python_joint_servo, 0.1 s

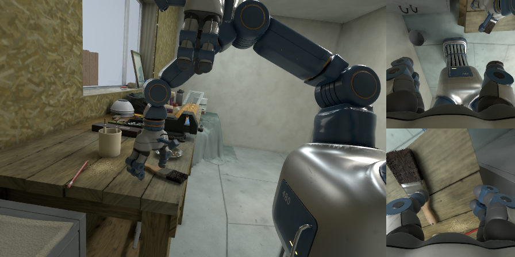R joints -9 61 -6 81 -23 43 -34, 553 -101 62, -1 0 -100, 54 84 -1, 71, tips 0 -48 116, 15 46 117, -15 46 117. L joints -25 24 -2 95 -19 70 122, 444 59 355, 0 0 -100, 0 -100 0, 115, tips 0 72 116, 15 -71 117, -15 -71 117. Torso joints 316. Camera 422 424 325, 4 -97 -24, -99 -7 13
right.servo_j([-0.153, 1.070, -0.101, 1.413, -0.394, 0.742, -0.596])
right.gripper.move(0.071)
right.move_thumb(0.000, -0.048, 0.116)
right.move_index(0.015, 0.046, 0.117)
right.move_middle(-0.015, 0.046, 0.117)
left.servo_j([-0.443, 0.418, -0.027, 1.666, -0.328, 1.222, 2.127])
left.gripper.move(0.115)
left.move_thumb(0.000, 0.072, 0.116)
left.move_index(0.015, -0.071, 0.117)
left.move_middle(-0.015, -0.071, 0.117)
torso.move(0.316)

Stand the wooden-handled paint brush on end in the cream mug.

right.servo_j([-0.144, 1.052, -0.098, 1.438, -0.402, 0.728, -0.614])
right.gripper.move(0.072)
right.move_thumb(0.000, -0.047, 0.116)
